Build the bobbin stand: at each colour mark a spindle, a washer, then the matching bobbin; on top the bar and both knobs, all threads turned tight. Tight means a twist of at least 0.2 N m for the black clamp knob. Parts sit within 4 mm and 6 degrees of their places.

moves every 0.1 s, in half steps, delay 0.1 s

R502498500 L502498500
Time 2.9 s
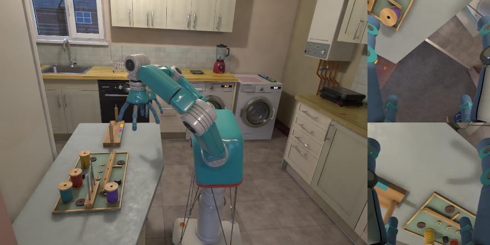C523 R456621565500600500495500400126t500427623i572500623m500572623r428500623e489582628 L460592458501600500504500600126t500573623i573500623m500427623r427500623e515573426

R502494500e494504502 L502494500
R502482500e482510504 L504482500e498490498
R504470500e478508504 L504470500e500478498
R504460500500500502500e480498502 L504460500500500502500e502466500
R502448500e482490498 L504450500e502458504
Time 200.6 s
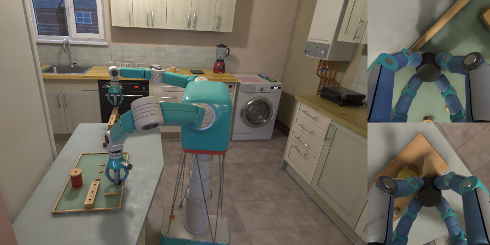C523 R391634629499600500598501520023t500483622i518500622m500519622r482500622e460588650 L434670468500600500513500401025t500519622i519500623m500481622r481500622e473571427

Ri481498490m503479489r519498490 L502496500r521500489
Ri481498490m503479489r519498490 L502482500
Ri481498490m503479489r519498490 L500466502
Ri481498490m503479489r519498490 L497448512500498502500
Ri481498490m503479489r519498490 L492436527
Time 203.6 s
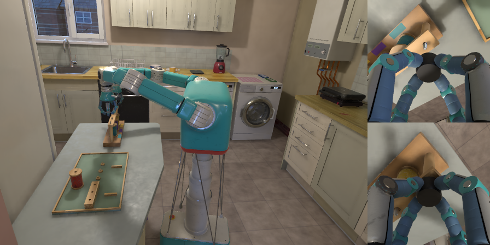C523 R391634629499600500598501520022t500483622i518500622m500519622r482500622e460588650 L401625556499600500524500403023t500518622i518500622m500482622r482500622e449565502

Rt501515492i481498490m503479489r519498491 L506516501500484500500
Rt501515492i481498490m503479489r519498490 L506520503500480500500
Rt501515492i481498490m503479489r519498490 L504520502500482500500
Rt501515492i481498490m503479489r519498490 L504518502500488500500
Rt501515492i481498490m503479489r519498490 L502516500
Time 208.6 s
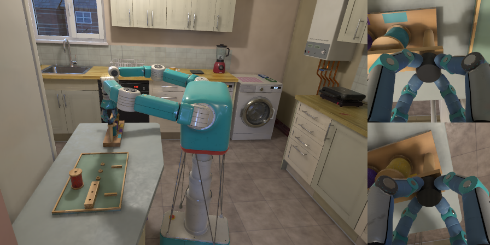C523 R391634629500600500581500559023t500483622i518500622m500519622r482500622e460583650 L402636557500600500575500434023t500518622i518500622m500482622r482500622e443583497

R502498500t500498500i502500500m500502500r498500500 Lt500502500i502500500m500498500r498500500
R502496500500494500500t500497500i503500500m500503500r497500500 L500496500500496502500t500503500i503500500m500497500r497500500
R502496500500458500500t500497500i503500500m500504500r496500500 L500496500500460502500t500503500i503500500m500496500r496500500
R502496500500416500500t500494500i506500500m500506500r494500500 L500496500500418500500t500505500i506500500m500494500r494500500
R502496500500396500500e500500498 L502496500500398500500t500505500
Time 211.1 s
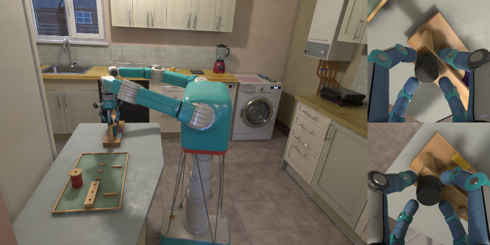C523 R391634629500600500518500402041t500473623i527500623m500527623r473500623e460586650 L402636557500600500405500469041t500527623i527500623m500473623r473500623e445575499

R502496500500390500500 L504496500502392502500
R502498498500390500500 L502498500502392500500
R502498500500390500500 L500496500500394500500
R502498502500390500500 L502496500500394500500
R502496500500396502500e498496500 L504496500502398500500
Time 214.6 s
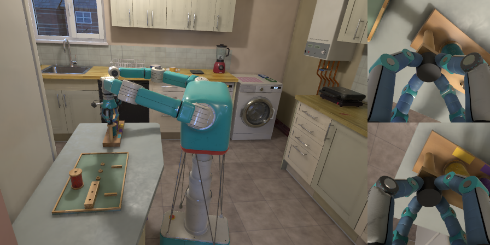C523 R391634629500600500475500403023t500483623i518500622m500519623r482500622e460587650 L402636557500600500401500512023t500519623i519500623m500483622r483500622e444576499

R500500498500610500500 L500500500498608500500
R500500498500610500500 L500500500500608500500
R500500500500610500500 L500500500500608498500
R500500500500610500500 L500500502498608498500
R500500500500610500500e502494500 L500500502498608500500
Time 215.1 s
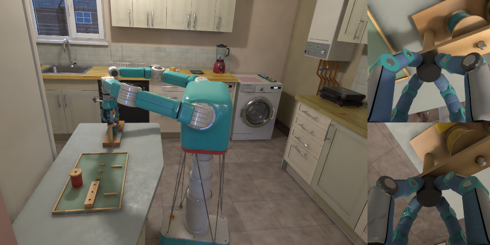C523 R391634629500600500404500472023t500483623i518500622m500519623r482500622e460586650 L402636557500600500458500591023t500519623i519500623m500483622r483500622e444578498

R500500500498610500500 L500500502498608500500
R500500500500610500500 L500500502500608500500
R500500500500610500500 L500500502500608500500
R500500500500608500500 L500500502498608500500
R500500500500610500500e500496498 L500500502498610500500
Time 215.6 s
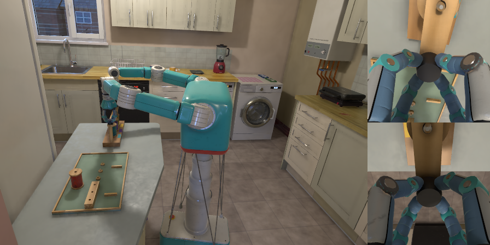C523 R391634628500600500428500569023t500483623i518500622m500519623r482500622e460585650 L402636557499600500555500583023t500519623i519500623m500483622r482500622e443581497

R500500500500610500500 L502500502498610498500
R500500500500610500500 L502500502498608498500
R502500502500610500500e500492500 L502500502498608500500
R502500500500610500500 L502500502500608500500
R502500500500610500500 L502500502498608500500
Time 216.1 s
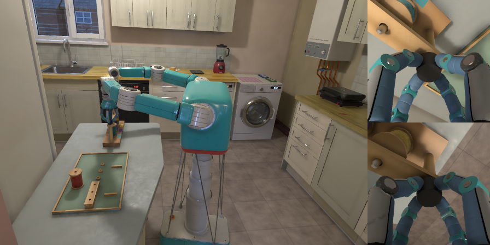C523 R391634628500600500523500597023t500483623i518500622m500519623r482500622e460584650 L401636557499600500600501496023t500519623i519500623m500483622r482500622e443582497

R502500500500604500500 L502500502498604500500
R502500500500568500500 L502500500500566500500
R502498500500526500500 L502500500500524500500
hold
hold
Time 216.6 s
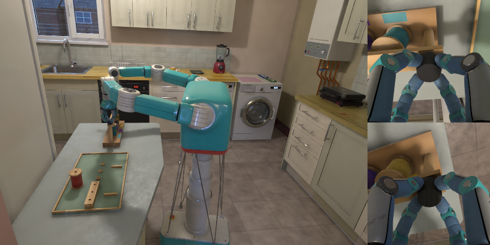C523 R391634629500600500582500558023t500483623i518500622m500519623r482500622e460583650 L401636557499600500573501432023t500519623i519500623m500483622r482500622e443584497

Rt500509496i490500496m500487494r512500495 L502498500500500500500t500491496i487501494m500511495r511500495
R502496500t500501500i499500500m500499500r501500500 Lt500499500i499500500m500501500r501500500
Rt500499500i501500500m500501500r499500500 L502496500t500501500i501500500m500499500r499500500
R502496500500492500500t500498500i502500500m500502500r498500500 L502496500500492500500t500502500i502500500m500498500r498500500
R502496500500454500500t500497499i503500499m500503499r497500499 L502496500500454500500t500503499i503500499m500497499r497500499
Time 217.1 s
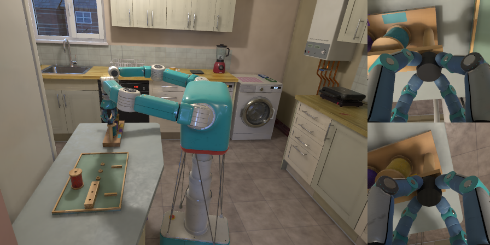C523 R391634629500600500581500558026t500481624i520500623m500520623r480500623e460583650 L401636557499600500573500431026t500520623i520500624m500481623r481500623e443583497

R502496500500412500500t500493500i507500500m500507500r493500500 L502496500500414500500t500506500i507500500m500494500r494500500
R502496500500394500500t500493500i507500500m500506500r493500500e500502498 L502496500502396502500t500506500m500494501r494500501
R502496500500390500500i504500500r495500500 L502496500502392502500t500504500i504500500m500495501r495500501
R502496500500390502500i502500500r498500500 L502496498502390500500t500501500e502488500
R502496500500390502500i501500501 L502496500502392500500m500498500r498500500
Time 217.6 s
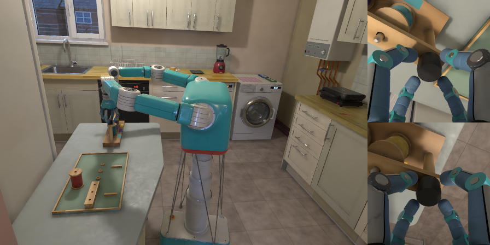C523 R391634628500600500519500598040t500473623i527500622m500527623r473500623e460584650 L401636557499600500600501499039t500527623i527500623m500475623r475500623e443583497

R502496502500390500500 L502496500500392502500
R502498500500390500500e496500496 L502498500500392500500
R502498498500392500500 L502498500502392500500
R502496500500390500500 L502498500502392502500
R502498500500390500500 L504496500502392502500
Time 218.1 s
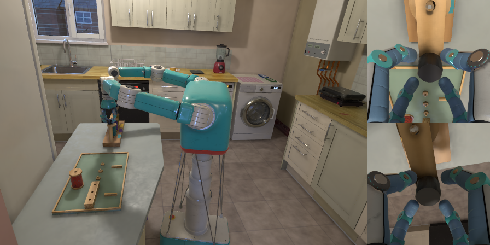C523 R391634629500600500425500567041t500473623i528500623m500527623r473500623e460585650 L401636557500600500553500585040t500527623i527500623m500473623r473500623e443580498

R502498500500390500500 L502496500502392502500
R502496500500390500500e502500500 L502498500500392500500
R502496500498390500500 L502498500500392500500
R502496500498390502500 L502496500502392500500
R502498500500390502500 L502496500502394502500
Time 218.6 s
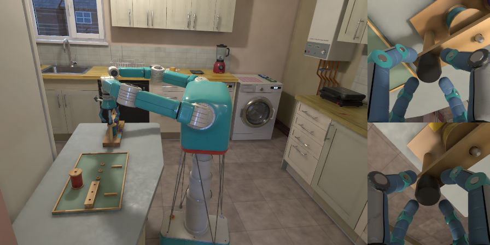C523 R391634628500600500405500469041t500473623i528500623m500527623r473500623e460586650 L401636557500600499454500589041t500527623i527500623m500473623r473500623e444578498

R502496500500390500500e502498498 L502496500502392502500
R502496500500390500500 L502498500502392500500
R502496500500390502500 L502498500502392500500
R502498500500390502500 L502496502500392500500e507484509
R502498502500390500500 L502496502500392500500
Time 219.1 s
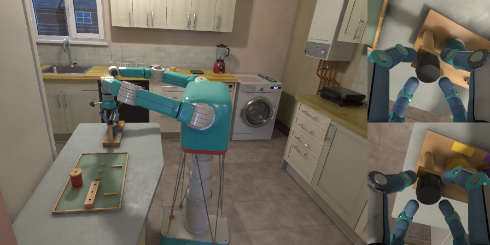C523 R391634628500600499479499402041t500473623i528500623m500527623r473500623e460586650 L401636557500600500400500508041t500527623i527500623m500473623r473500623e444576498

R502496500500390500500 L504496500500392502500
R502496498500390502500e498500500 L502496498502392502500
R502498500500392502500 L502498498502392500500
R502496502500390502500 L502498500502392500500
R502498500500390500500 L502496502502392502500
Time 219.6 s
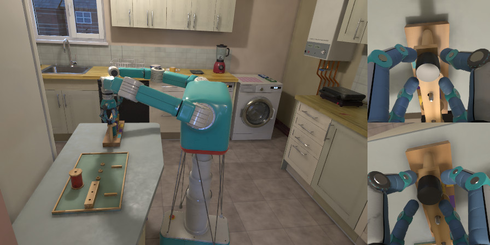C523 R391634628500600500574500432041t500473623i528500623m500527623r473500623e460587650 L401636557500600500442500419041t500527623i527500623m500473623r473500623e446572500

R502496500500390500500e502494498 L502496500502392500500
R502496500500396502500 L502496500502398500500
R502496500500436502500 L502496500500436500500
R502498500500478500500
hold
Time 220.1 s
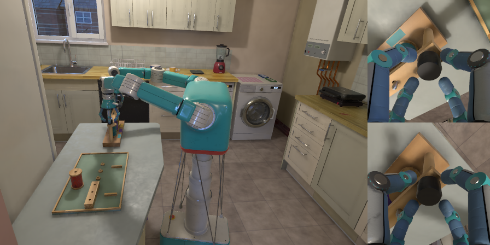C523 R391634629500600500599500515041t500473623i528500623m500527623r473500623e460587650 L401636557500600500526500403041t500527623i527500623m500473623r473500623e447569501

hold
Rt500504500i495500500m500496500r503500501 Lt500496500i496500500m500504500r504500500
Rt500511500i489500500m500489500r510500501 Lt500492500i492500500m500508500r508500500
R502498500t500505498i493500497m500493498r506500498 L502498500t500496499i493500498m500507498r506500498
Rt500502500i497500500m500497500r503500500 Lt500498500i498500500m500502500r502500500
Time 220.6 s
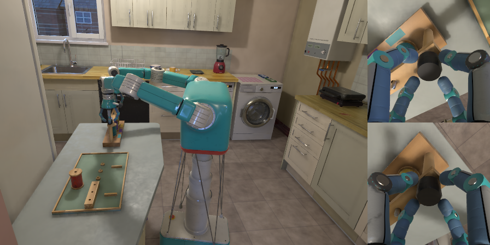C523 R391634629500600500599500517034t500477623i524500624m500524623r476500624e460587650 L401636557500600500527500404034t500523623i524500623m500476623r476500623e447569501

Rt500502500i497500499m500497499r503500499 Lt500496500i496500500m500504500r504500500
Rt500508498i488500496m500488496r512500496 Lr502500501
Rt500514494i480500491m500480491r520500491 Lt500501500i496500500r504500500
Rt500515492i478500488m500478488r522500488 Lt500496498i495500498m500505498r505500498
Lt500489495i486500493m500513493r513500493
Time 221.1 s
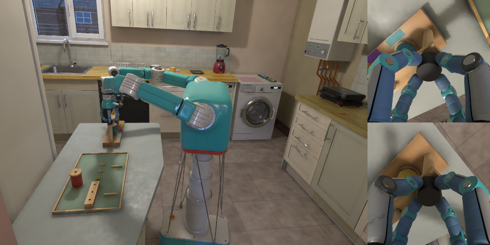C523 R391634629500600500599500517024t500482623i518500622m500519623r481500623e460587650 L402636557500600500527500404026t500520624i520500623m500481623r480500623e447570501

Lt500483492i479500488m500520489r520500489
Li479500488m500520489r520500489
hold
L502498500t500490495i486500493m500513494r513500494
R502498500 L502500500
R502500500500508500500 L502502500500506500500
R502500500500546500500 L502502500500544500500
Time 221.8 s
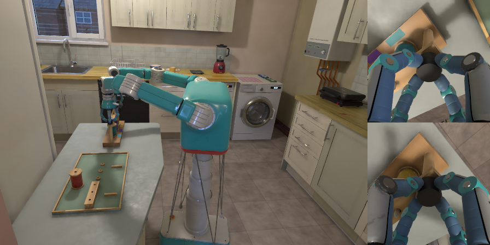C523 R391634629500600500599500516023t500482622i518500622m500519622r482500622e460587650 L402636557500600500526500403023t500519623i518500622m500482622r482500622e447570501

R502500500500588500500 L502502500500586500500t500488494i484500491m500515492r515500492
R502500500500606500500 L502502500498606500500t500486493i481500490m500517491r517500491
R502500500500610500500 L500500500498610500500t500485492i480500489m500519489r519500489
R500500500500610498500e502496496 L500500500498610500500
R500500498500610498500 L500500500498610500500m500519490r519501490
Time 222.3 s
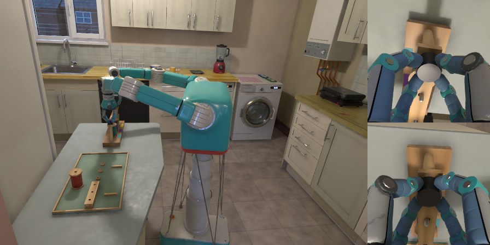C523 R391635629500600500577500436023t500482622i518500622m500519622r482500622e460588651 L402636557499600500446499416023t500519622i518500622m500483622r482500622e446572500

R500500498500610500500 L500500500498610498500
R502500500500608500500 L500500500498608498500
R500500498500610500500e502494500 L500500500500608500500
R500500498500610500500 L500500500500608500500
R500500500500610500500 L500500500498608500500
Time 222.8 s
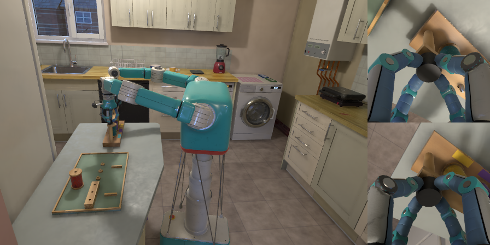C523 R391634629500600500484500401023t500482622i518500622m500519622r482500622e460587650 L402636557499600500400500503023t500519622i518500622m500482622r482500622e445575499

R500500500500610498500 L500500500498608500500
R500500500500610498500 L500500500498608500500
R500500500500610500500e500496500 L500500500498608500500
R500500500500610500500 L500500500498608498500
R500500500500610500500 L500500500500610498500
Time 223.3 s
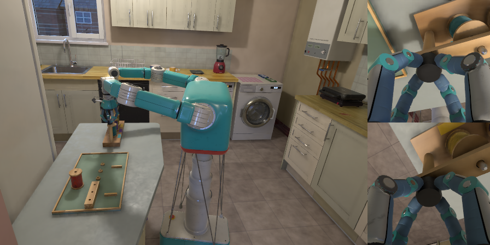C523 R391635629500600500407500464023t500482622i518500622m500518622r482500622e460586650 L402636557499600499451500587023t500518622i518500622m500482622r482500622e444578498

R500500500500610500500 L500500500500608500500
R500500500500610500500e502492500 L500500500498608500500
R500500500500610500500 L500500500498608500500
R500500500500610500500 L500500500498608500500
R500500500500610500500 L500500500498608500500
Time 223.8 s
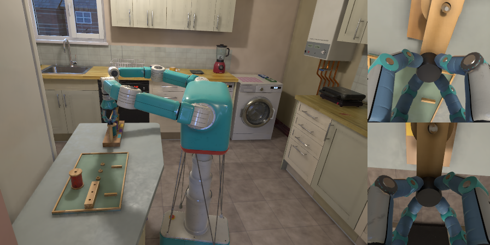C523 R391635628500600500422500563023t500482622i518500622m500518622r482500622e460585650 L402636557499600500549500587023t500518622i518500622m500482622r482500622e443580497

R500500500500612500500 L500500500498608500500
R500500500500612500500 L500500500498610498500
R502500500500610500500e498496500 L500500500498608498500
R502500500500610500500 L500500500498608500500
R502500500500610500500 L502500500500610500500
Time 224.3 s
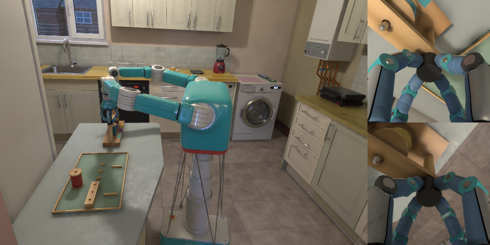C523 R391635629500600500515500599023t500482622i518500622m500519622r482500622e460585650 L402636557500600499600500504023t500519622i518500622m500483622r482500622e443582497

R502500500500610498500e500494496 L502500500498610500500
R502500500500602498500 L502500500498600500500
R502500500500564500500 L502500500500562498500
L502500500500522498500
hold
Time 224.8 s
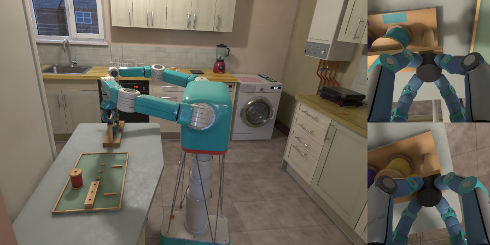C523 R391635629500600500582500558023t500482622i518500622m500518622r482500622e460584650 L402636557500600500573500431023t500518622i518500622m500482622r482500622e443584497

R502500500500500500500
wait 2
R502498500t500510495i484500492m500484492r516500492 L502498500t500489495i484501492m501515492r514501493
R502496500t500504499i494500498m500494498r506500498 Lt500496498i494500498m500505498r505500498
Rt500499500i501500500m500501500r499500500 L502496500t500501500i501500500m500499500r499500500
R502496500500492500500t500498500i502500500m500502500r498500500 L500496500500492502500t500502500i502500500m500498500r498500500
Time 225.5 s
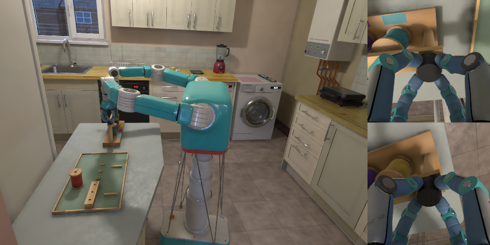C523 R391634629500600500582500557024t500481623i519500623m500519623r481500623e460584650 L402636557500600500572500431024t500519622i519500622m500482622r481500622e443584497

R502496500500452500500t500497500i503500500m500503500r497500500 L500496500500454502500t500503500i503500500m500497500r497500500
R502496500500412500500t500496500i504500500m500504500r496500500 L502496500500414500500t500504500i504500500m500496500r496500500
R500496500500394500500t500494500i506500500m500506500r494500500 L502496500502396500500t500505500i506500500m500494500r495500500
R500496500500390502500e498498498 L502496500502392502500m500495501r495500501
R502496500500390502500 L502496498502392502500m500496501
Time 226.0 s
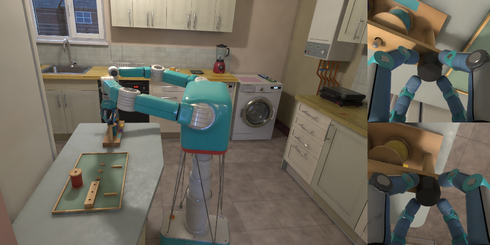C523 R390634629500600500530500595036t500475623i524500623m500525623r475500623e460585649 L401636557500600500599500488036t500525623i525500623m500476622r476500622e443583497

R504496500500390500500 L502496500502392500500e502488502
R502498500500390500500t500499500i501500500 L502496500500392500500r498500500
R502498500500390500500 L502498500500390502500m500499500r499500500
R502496500500390500500 L502498500502392502500
R502496500500390500500e502500500 L502496500502392500500
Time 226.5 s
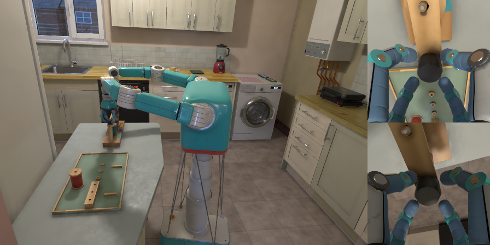C523 R391634629500600500433500574041t500473623i527500623m500527623r473500623e460585650 L401636557499600499561501579040t500527623i527500623m500473623r473500623e443580498

R502496500500390500500 L502496500502392500500
R502496500498390500500 L502498500502392502500
R502498500498390500500 L502498500500392502500
R502498500500390502500 L502496500500392500500
R502496500500390502500e498500500 L504496500502392500500
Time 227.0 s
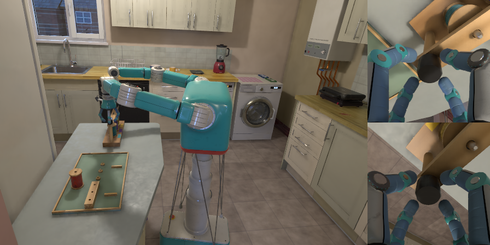C523 R390634629500600500402500479041t500473623i527500623m500527623r473500623e460586650 L401636557499600499464500593040t500527623i527500623m500473623r473500623e444579498

R502496502500390500500 L502496500502392502500
R502496500500390500500 L502496500502392502500
R502498500500390502500e498496500 L502498500502390500500
R502498500500390502500 L502498500502392500500
R502496500500390500500 L502496500500392500500e507484507
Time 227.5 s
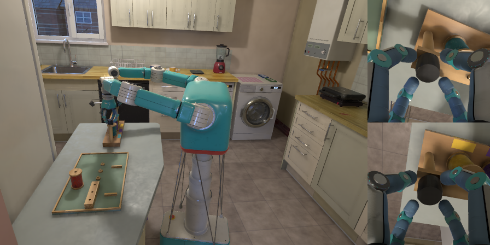C523 R390634629500600500469500405041t500473623i527500623m500527623r473500623e460586650 L401636557500600500401500517040t500527623i527500623m500473623r473500623e444577498

R502496498500390500500 L502496500500392500500
R502496500500390502500 L502498502500392502500
R504498500500390502500 L502498500502392502500
R502498500500390500500 L502496500502392500500
R502498500500390500500 L502496500502392500500
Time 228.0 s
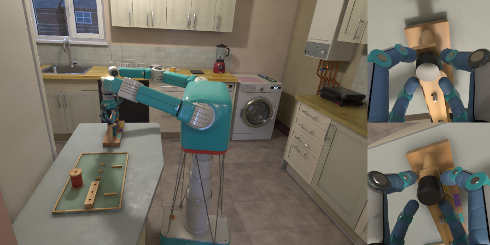C523 R391634629500600500566500425041t500473623i527500623m500527623r473500623e460587650 L401636557499600500434499425040t500527623i527500623m500473623r473500623e445573500

R502496500500390502500e500496502 L502498500502392500500
R502496500500390502500 L502496500502392500500
R502496500500398500500 L504496500500400502500
R502498500500438500500 L502498500500438502500
R502496500500478500500 L502498500500478500500
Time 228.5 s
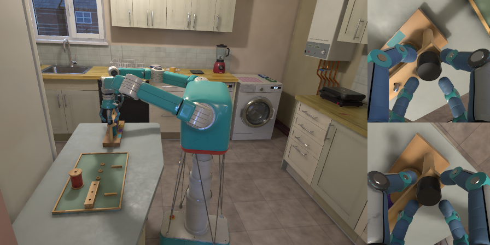C523 R391634629500600500599500513041t500473623i527500623m500527623r473500623e460588650 L401636557499600500524500403040t500527623i527500623m500473623r473500623e447570501

hold
hold
Rt500504500i497500500m500497500r503500500 L502496500t500497500i497500500m500504500r503500500
R502498500t500510500i490500500m500490500r510500500 Lt500490500i490500500m500510500r510500500
Rt500504499i495500499m500495499r506500499 L502498500t500497499i495500499m500506498r506500498
Rt500502500i498500500m500499500r502500500 Lt500499500i499500500m500503500r502500500
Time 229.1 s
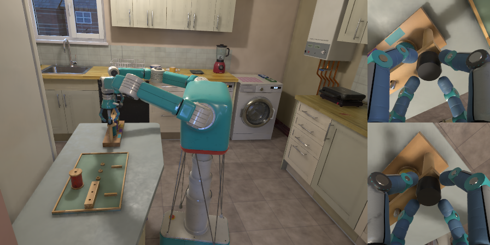C523 R391634629500600500599500517034t500477623i524500623m500524623r476500623e460588650 L401636557499600500528500404033t500523623i524500623m500476623r476500623e447570501

Rt500504500i496500500m500496500r504500500 Li496500500m500504500r504500500
Rt500503501i497500501m500497501 Lt500502501i497500501m500503501r502500501
Rt500504500i496500500m500496500 Li496500501r504500501
Rt500503498i495500497m500495497r506500497 Lt500497499i496500498m500505498r504500498
Rt500510495i486500493m500486493r514500493 Lt500490496i487500493m500513493r513500493
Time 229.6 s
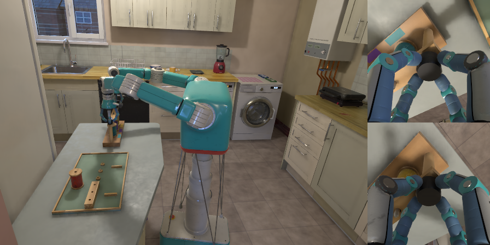C523 R391634629500600500599500517026t500481624i520500624m500521624r480500624e460588650 L401636557499600500528500404029t500523623i520500624m500481624r480500623e447570501

Rt500515492i479500488m500479488r522500488 Lt500485493i480500488m500521488r520500488
Rm500479488r522500488 Lt500486493i479500488m500521488r521500488
Rm500479489 Lt500487494
R502496500t500511494i483500492m500483492r518500491 Li480500489
R502498500t500509496i486500494m500486494r514500493 L502498500
R502500500500508502500 L502500500500508500500
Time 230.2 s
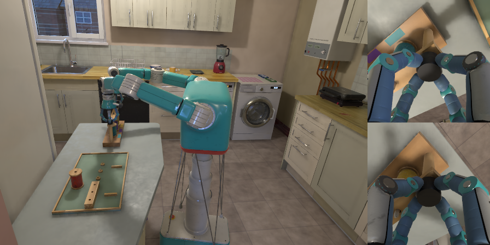C523 R391635629500600500599500517023t500483622i518500622m500519622r481500622e460588650 L401637557499600500528500404023t500520622i519500622m500483622r482500622e447570501

R502500500500546500500i486500493 L502500500500546500500
R502500500500588500500 L502500500500586500500
R502500500500606500500t500510495i485500493m500485493r516500493e500496500 L502500498498604500500e496508496
R502500500500608500500t500512494i483500491m500483491r518500491 L500500498498608500500
R500500500500610500500t500513493i481500490m500481490r520500490 L500500498498608500500
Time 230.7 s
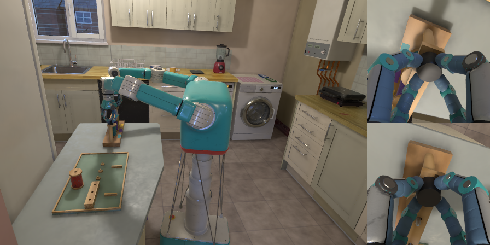C523 R391635629500600500589500454023t500482622i518500622m500519622r481500622e460588650 L402637557499600500465499407023t500520622i519500622m500483622r482500622e446571500

R500500500500612498500t500514493i480500489m500480490r521500489 L500500498498608500500
R500500498500610498500e502496496 L500500498498608500500
R500500498500610500500 L498500498498608500500
R500500500500610500500 L498500498498610500500
R500500500500610500500 L498500498498610500500
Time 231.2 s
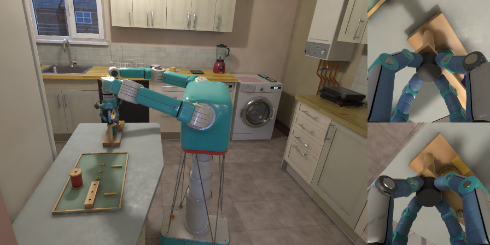C523 R391635629500600500505500400023t500483622i518500622m500519622r482500622e460587650 L402637557499600500402499482023t500519622i519500622m500483622r482500622e445574499

R500500500500612500500e500494500 L498500500498608500500
R500500500500610500500 L498500500498608500500
R500500500500610498500 L498500500498610500500
R500500500500610498500 L498500500498608498500i480499490r519499490
R500500500500610500500 L500500502498608498500
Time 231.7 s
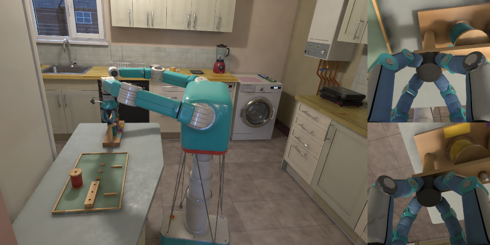C523 R391635629500600500416500446023t500483622i518500622m500519622r482500622e460586650 L402637557499600499434500575023t500519622i519500622m500483622r482500622e444577498

R500500500500610500500e504496502 L500500502500608500500
R500500502500610500500 L500500502500608500500
R500500502500610500500 L500500502500608500500i480499489r520499490
R500500502500612500500 L500500502498610500500
R500500502500612500500e500496500 L500500502498610500500i480499489r520499489
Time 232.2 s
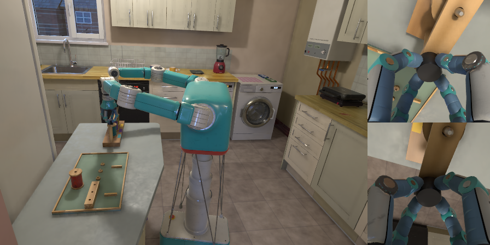C523 R391635628500600500411500545023t500482622i518500622m500519622r482500622e460586650 L402637556500600500530500595023t500519622i519500622m500483622r482500622e443580497

R500500502500612500500 L500500502498610500500i480499489r520499489
R500500502500612500500 L500500502500610500500i480499489r520499489
R500500502500610500500 L502500502498608498500i480499489r520499489
R500500502500608500500e500496500 L502500502498608498500i480499489r520499489
R502500502500610500500 L502500502498608500500i480498489r519498489
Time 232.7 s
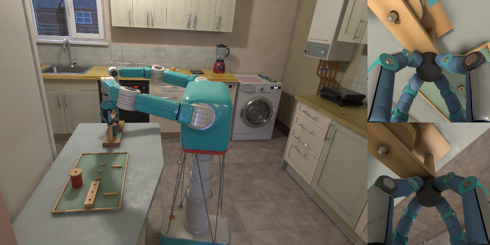C523 R391635628500600500494500600023t500482622i518500622m500519622r481500622e460585650 L401637557499600500597501523023t500519622i519500622m500483622r482500622e443582497

R502500502500612500500 L502500502500610500500i480498490r520498490
R502500500500610500500e500494500 L502500500498610498500i480498490r519498490
R502500500500602500500 L502500500498600500500i480498490r520498490
R502500500500564500500 L502500500498562500500i480498489r519498489
L502500498500522500500i480498489r519498489
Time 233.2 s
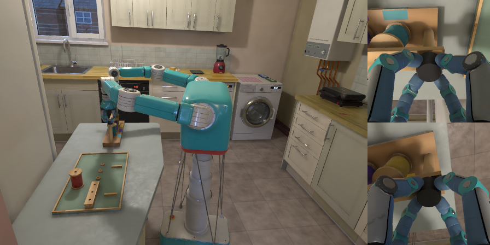C523 R391635629499600500580501561023t500482622i518500622m500519622r481500622e460584650 L401637557499600500575501434023t500519622i519500622m500483622r482500622e443584497

R502500500500504498500 Li480498489r519498489
Li480498490r519498490
Li480498489r519498490
R502498500t500511495i485500493m500485493r516500492 Lt500490496i485498493m500516492r515498493
Rt500504498i495500498m500495498r506500498 L502498500t500497499i495499498m500506498r505499498
R502496500t500499500i501500500m500501500r499500500 Lt500501500i501500500m500499500r499500500
Rt500498500i502500500m500502500r498500500 L504496498t500502500i502500500m500498500r498500500
R502496500500490502500t500497500i503500500m500503500r497500500 L504496500500492500500t500503500i503500500m500497500r497500500
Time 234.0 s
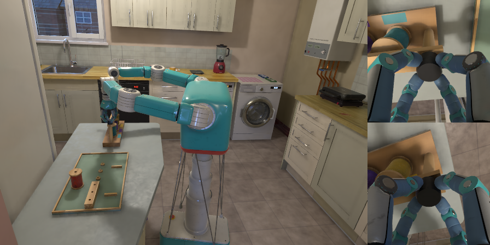C523 R391635629500600500582500557025t500481623i519500622m500520622r480500623e460584649 L401637557499600500572500430025t500521622i520500622m500482623r481500622e443584497

R502494498500452502500t500496500i504500500m500504500r496500500 L502496500500454500500t500504500i504500500m500497500r496500500
R502494500500412500500t500494500i506500500m500506500r494500500 L502496500500414500500t500502500m500497500
R502496500500394500500t500495500m500504500 L502496500502396500500t500501500i503500500m500495500r496500500
R502498500500392500500e502502500 L502496500502392502500t500502500i503500500m500495500r497500500
R502498500500392502500i502500501m500501501 L502496500500392502500r497500500
